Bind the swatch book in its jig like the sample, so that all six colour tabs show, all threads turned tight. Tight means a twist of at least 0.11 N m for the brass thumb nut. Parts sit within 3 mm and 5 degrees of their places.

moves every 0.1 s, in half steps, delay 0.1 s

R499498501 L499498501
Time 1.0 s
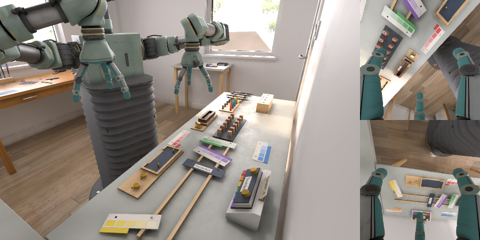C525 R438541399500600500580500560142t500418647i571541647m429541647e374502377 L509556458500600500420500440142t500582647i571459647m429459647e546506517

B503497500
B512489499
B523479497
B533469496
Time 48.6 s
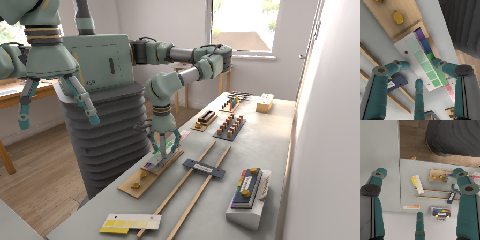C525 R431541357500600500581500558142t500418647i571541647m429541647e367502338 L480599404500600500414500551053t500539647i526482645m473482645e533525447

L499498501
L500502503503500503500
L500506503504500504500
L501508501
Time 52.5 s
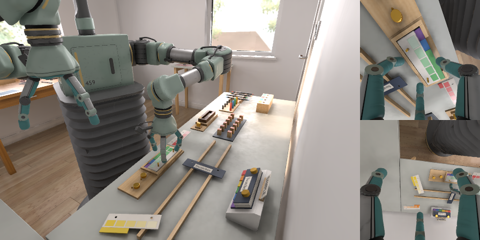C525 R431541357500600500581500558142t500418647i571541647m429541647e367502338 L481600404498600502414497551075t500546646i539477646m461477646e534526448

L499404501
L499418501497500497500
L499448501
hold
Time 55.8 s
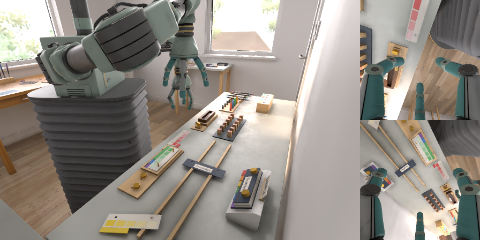C525 R500541409500600500510500600142t500418647i571541647m429541647e472502348 L498583478500600500405500469075t500546646i539477646m461477646e499514547

hold
hold
hold
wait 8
R492500491t500504500i497498500m503498500 L500466514500496500500
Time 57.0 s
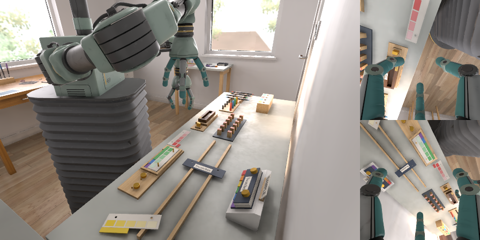C525 R500541409500600500510500600142t500418647i571541647m429541647e472502348 L498583478500600500405500469075t500546646i539477646m461477646e499514547

R485504479t500512500i490494500m510494500 L504438533500490500500
R468516450i490494500m510494500 L512424569500478500500
R454530425t500510500i491495500m509495500 L517438603500466500500
R444548406500502500500t500507499i491495499m509495499 L524460630500458500500
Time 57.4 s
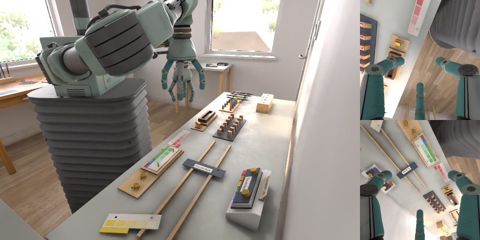C525 R497542404500600500510500600125t500429647i561535647m439535647e470503345 L499574485500600500408500462075t500546646i539477646m461477646e497509552

R440560396t500506500i491495500m509495500 L527478642500454500500
R439572395t500505500i491495500m509495500 L527490645501454501500
R437578393t500506500i490494500m510494500 L526496637503456500500
R439586395t500507500i490494500m510494500 L520498606503466500500
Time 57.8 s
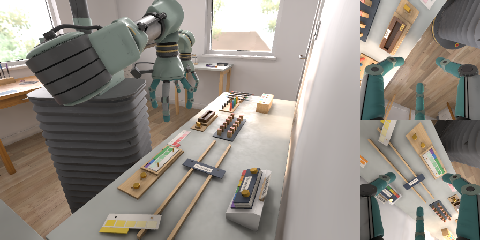C525 R487553387500600500511500599105t500437647i551530647m449530647e454511330 L504571508500600499421499439075t500546646i539477646m461477646e483508573

R439590395499502501500t500508500i492495500m508495500 L512498569501478499500
R437596393t500508500i496498500m504498500 L505498534501488499500
R439602392t500508500i498499500m502499500
R439606392500502500500t500497500i498499500m502499500
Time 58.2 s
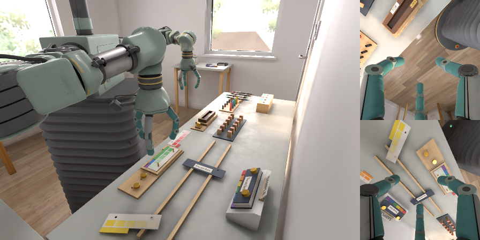C525 R477569368500600500511500599086t500446647i543525647m457525647e432520319 L507571520500600500430500429075t500546646i539477646m461477646e474509582

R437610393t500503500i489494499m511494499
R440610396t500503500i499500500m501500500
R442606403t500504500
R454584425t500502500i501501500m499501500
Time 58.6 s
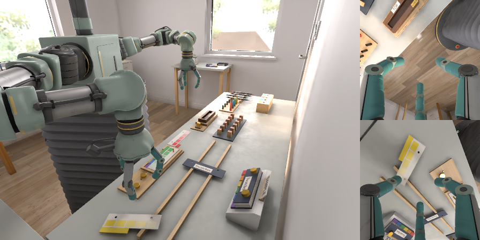C525 R467589350500600501512499599076t500449647i538522647m462522647e409523314 L507571520500600500430500428075t500546646i539477646m461477646e473509582

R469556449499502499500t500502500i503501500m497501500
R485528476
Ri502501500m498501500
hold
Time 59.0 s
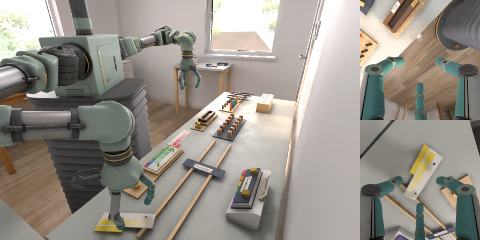C525 R462599341500600500513500599080t500451647i541523647m459523647e399523314 L507571520500600500430500428075t500546646i539477646m461477646e474509582

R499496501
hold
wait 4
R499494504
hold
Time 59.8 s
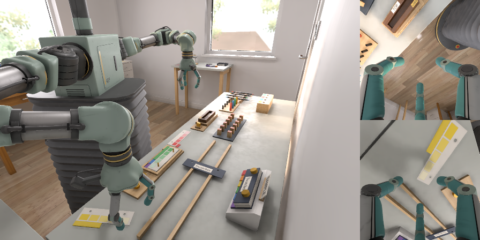C525 R462599341500600500513500599080t500452647i541524647m459524647e399523314 L507571520500600500430500428075t500546646i539477646m461477646e474509582

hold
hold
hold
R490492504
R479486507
